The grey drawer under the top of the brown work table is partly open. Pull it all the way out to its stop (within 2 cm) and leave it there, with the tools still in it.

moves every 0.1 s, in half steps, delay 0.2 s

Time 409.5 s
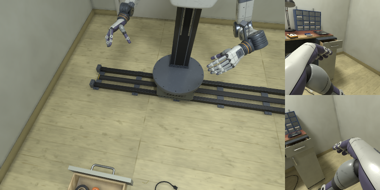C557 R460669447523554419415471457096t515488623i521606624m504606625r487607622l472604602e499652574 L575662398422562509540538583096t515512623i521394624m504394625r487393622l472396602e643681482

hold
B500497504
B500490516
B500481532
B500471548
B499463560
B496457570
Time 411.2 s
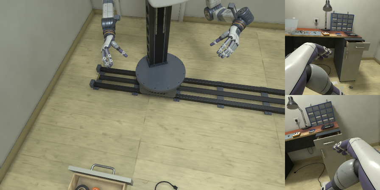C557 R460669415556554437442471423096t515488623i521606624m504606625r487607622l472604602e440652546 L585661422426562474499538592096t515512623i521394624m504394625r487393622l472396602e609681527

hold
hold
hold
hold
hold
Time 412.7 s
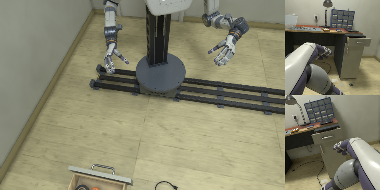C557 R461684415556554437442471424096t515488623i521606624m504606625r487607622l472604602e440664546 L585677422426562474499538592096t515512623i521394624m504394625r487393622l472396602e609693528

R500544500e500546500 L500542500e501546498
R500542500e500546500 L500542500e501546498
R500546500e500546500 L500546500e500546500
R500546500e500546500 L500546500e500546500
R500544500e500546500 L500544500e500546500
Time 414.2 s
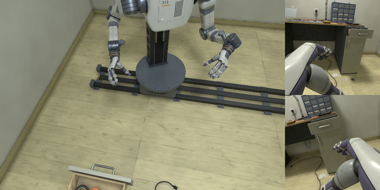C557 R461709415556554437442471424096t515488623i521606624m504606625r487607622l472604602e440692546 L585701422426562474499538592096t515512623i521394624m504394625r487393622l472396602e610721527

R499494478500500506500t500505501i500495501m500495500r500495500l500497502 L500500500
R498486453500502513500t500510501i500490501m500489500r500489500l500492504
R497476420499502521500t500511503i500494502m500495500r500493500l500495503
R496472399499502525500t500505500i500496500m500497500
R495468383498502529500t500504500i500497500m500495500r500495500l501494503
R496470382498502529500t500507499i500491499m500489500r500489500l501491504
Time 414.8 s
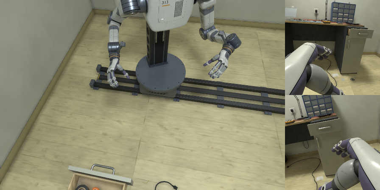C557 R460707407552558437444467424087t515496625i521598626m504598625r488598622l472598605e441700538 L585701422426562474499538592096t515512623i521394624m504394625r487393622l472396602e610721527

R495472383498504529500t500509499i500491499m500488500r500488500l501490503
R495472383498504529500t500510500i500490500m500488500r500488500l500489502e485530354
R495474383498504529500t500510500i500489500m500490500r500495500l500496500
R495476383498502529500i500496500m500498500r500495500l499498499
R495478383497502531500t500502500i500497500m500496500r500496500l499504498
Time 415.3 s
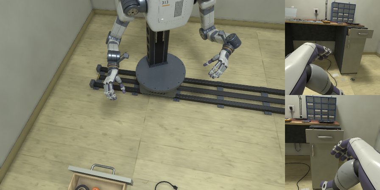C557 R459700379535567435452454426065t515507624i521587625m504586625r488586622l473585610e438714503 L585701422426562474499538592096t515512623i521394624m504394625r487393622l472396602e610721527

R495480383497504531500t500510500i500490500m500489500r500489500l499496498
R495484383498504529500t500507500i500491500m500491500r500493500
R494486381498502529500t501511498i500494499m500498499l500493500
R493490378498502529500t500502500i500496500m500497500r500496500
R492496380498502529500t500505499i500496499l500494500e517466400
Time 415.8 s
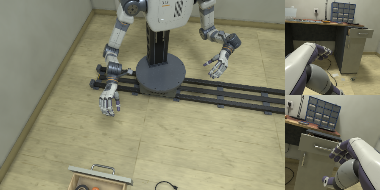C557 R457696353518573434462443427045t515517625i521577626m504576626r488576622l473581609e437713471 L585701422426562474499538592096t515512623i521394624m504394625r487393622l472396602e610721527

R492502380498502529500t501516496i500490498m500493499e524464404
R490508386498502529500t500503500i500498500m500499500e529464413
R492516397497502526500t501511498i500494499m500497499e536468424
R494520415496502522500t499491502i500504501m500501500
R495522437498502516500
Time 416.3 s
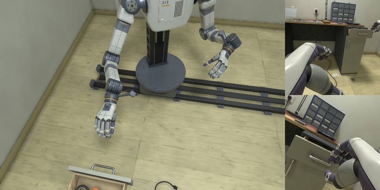C557 R454694324499574433476435428023t516531622i521566624m504569625r488571622l472573609e442704447 L585701422426562474499538592096t515512623i521394624m504394625r487393622l472396602e610721527

R497520456498500510500i500505501m500501501
R500514477500500506500
hold
hold
hold
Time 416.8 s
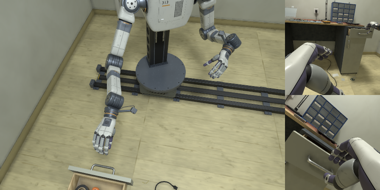C557 R451698307486572432486431429032t515524624i521570625m504570625r488571622l472573609e448699436 L585702422426562474499538592096t515512623i521394624m504394625r487393622l472396602e610721527

hold
R501508492t500502500i500499500m500499500r500499500l500499500
R500514481t501507499i500497499m500497499r500498500l500498500
R499522468t500502500i500499500m500499500
R500526460t500507499i500497500m500498499r500498500l500498500
R499530457t499500500i500501500
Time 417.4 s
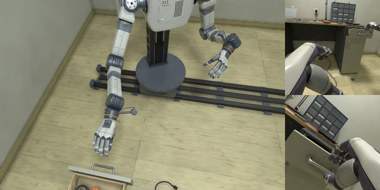C557 R452699305486572432486431429029t515525624i521569625m504569625r488570622l472572609e449699435 L585701422426562474499538592096t515512623i521394624m504394625r487393622l472396602e610721527

R499530457498500499500t500506499i500497500m500498500r500498500l500498500
R497528461t500499500i500500501m500500501
R498526465t501506499i500496500m500499500
R496522471t500496501i500501500m500501500
R497520478t500500501i500494500m500495500r500495500l500495500
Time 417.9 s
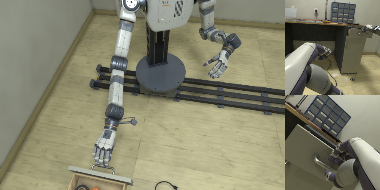C557 R451705296486572432486430430022t515530623i521567625m504567625r488568622l472570609e457694428 L585701422426562474499538592096t515512623i521394624m504394625r487393622l472396602e610721527

R497514484t499500501i500496500
R500512489501498498500t500502501r500495500l500495500
Rt500503500i500495500m500495500r500495500l500495500
R499502497500500500500t500504500i500495500m500495500r500495500l500495500
Rt500504500m500495500r500495500l501495500
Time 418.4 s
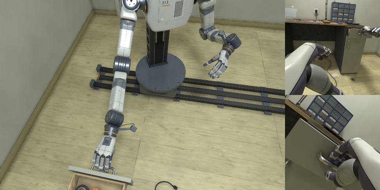C557 R451710290487572432486430430016t515531624i521562625m504563625r488562622l472564609e462689422 L585702422426562474499538592096t515512623i521394624m504394625r487393622l472396602e610721527

Rt500504500i500495500m500495500r500494500l501495500
Rt500504500i500495500m500495500r500494500l500495500
Rt500504500i500495500m500495500r500499500
Rt500504500i500495500m500495500r500500499l500501500
Rt500504500i500499500
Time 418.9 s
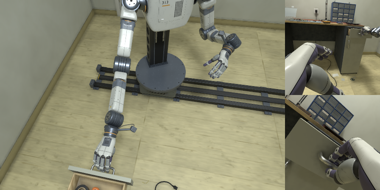C557 R451711289487572432486430430004t515536624i521555626m504555626r487555622l472557609e462689422 L585701422426562474499538592096t515512623i521394624m504394625r487393622l472396602e610721527

Rt500502500i500498499m500499500r500498499l501500500
R500502506t501514495i499488495m500496498
R501502515t503527487i498480491m501493496r501496498l500498499
R504502529502500501500t505536480i498475488m501490494r501494498l500497499
R508502543t504534481
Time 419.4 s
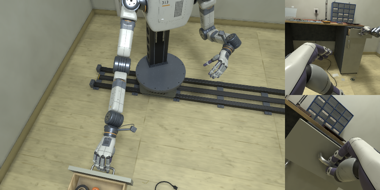C557 R451710289487572431486430430000t515539625i521555627m504551626r487555622l473557610e462689422 L585702422426562474499538592096t515512623i521394624m504394625r487393622l472396602e610721527

R511500557m500493495
R513498571503500499500t504531482
R516498585r501494498l501497499
R520498599e457556582
R520496605501500498500e460552588
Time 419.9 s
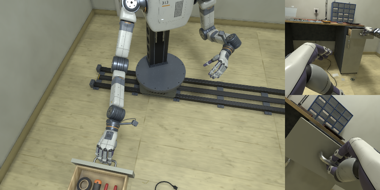C557 R452711299487573433486431429000t515543623i520553626m505550624r488554622l472557609e456698431 L585702421426562474499538593096t515512623i521394624m504394625r487393622l472396602e610721527

R521496607503500497500
R519496600
R517496593503500497500
R515496582
R514496569
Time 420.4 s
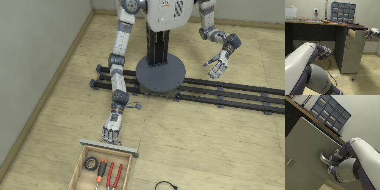C557 R457711321487574434486433427000t515543623i520552626m504549624r488553622l473557609e448709450 L585702421426562474499538592096t515512623i521394624m504394625r487393622l472396602e610721527

R510496555
R508496543501500498500
R506496530t504530483m500494497r500494497l502497499
hold
R501496509501502498500
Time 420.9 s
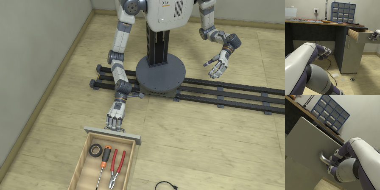C557 R460711336487575435486434426000t515543623i520552626m504549624r488553622l473557609e446714462 L585702421426562474499538592096t515512623i521394624m504394625r487393622l472396602e610721527

hold
hold
Rt504530484i498477488l501498499
R500496511
R503496516
R503496520
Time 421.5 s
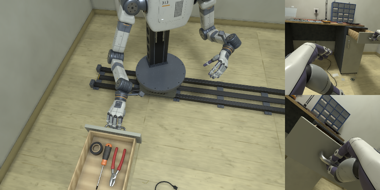C557 R460711337487576436486435426000t515543623i521552626m504549624r487553622l473557609e446714463 L585702421426562474499538592096t515512623i521394624m504394625r487393622l472396602e610721527

R503496520
R503496520t504531483i497479490m501492496l499500500
R506494524
R501494503
R500494500
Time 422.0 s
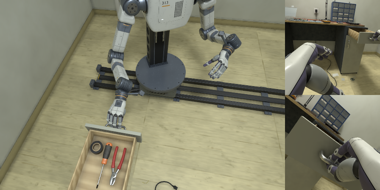C557 R460711339487576436486435426000t516545622i522555626m503551625r487555622l473560609e446715464 L585702421426562474499538593096t515512623i521394624m504394625r487393622l472396602e610721527

Rm501492495r502494497
hold
hold
Rt504529483m501494497r500496498l501498500
R501492504t502517492i499488495m501497498r500498499l500499500
Rt500502500i500499500m500499500r500499500l500499500
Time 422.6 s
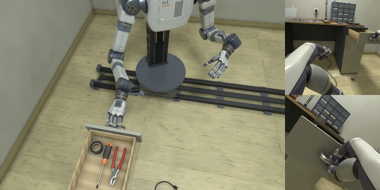C557 R460712339488576436485435426000t516545622i522554626m503549624r487554622l473560609e446715464 L585702421426562474499538592096t515512623i521394624m504394625r487393622l472396602e610721527

R501490504t500498500i500502500m500502500r500502500l500502500
R502490507t500496500i500504500m499504500r500504500
Rt500491500i500509500m500511500r500507499l498508500
R502492505t500483500i500512498m500516499r500512499l500508500
R502490507t499484501i499510499m500516500r500512499l500506500
R502488511t499492501i499504499m501509500r500506500
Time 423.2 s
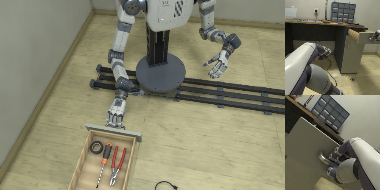C557 R460711339488576436485435426007t516538623i522561626m503558625r487561622l472565609e446715464 L585701422426562474499538592096t515512623i521394624m504394625r487393622l472396602e610721527

R504480518t500492501i499507500m501507500r500507500l500506500
R505470527t500483500i500517500m501515500r500513500l500518500
R507464539t500484500i500516500
R510458550r500511500
R511454557
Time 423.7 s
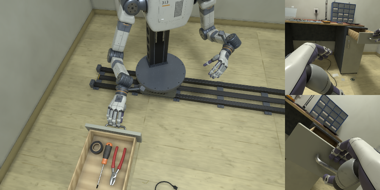C557 R461706344488575436485434426046t515517624i521578625m504578625r487577622l472581610e445715466 L585702422426562474499538592096t515512623i521394624m504394625r487393622l472396602e610721527

R512454562
R511460559
R510470548e486498522
R507480532e489498513
R503492516
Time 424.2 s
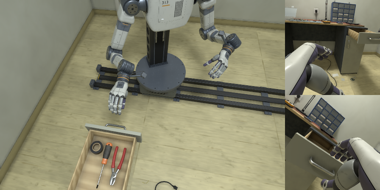C557 R464696356488575435485434426060t515509624i521584625m504584625r487585622l473587609e442715472 L585702422426562474499538592096t515512623i521394624m504394625r487393622l472396602e610721527

R501498504
R500500500
hold
hold
hold
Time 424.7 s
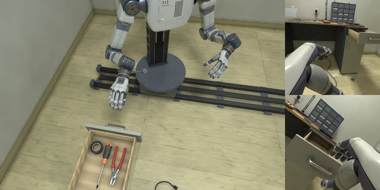C557 R465694361488575436485434426060t515509624i521584625m504584625r487585622l473587609e441715474 L585702422426562474499538592096t515512623i521394624m504394625r487393622l472396602e610721527

hold
hold
hold
hold
hold
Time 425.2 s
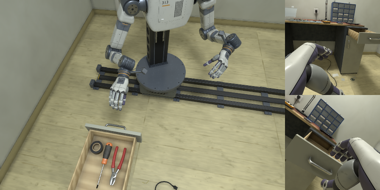C557 R465694361488575436485434426060t515509624i521584625m504584625r487585622l473587609e441715474 L585701422426562474499538592096t515512623i521394624m504394625r487393622l472396602e610721527

done
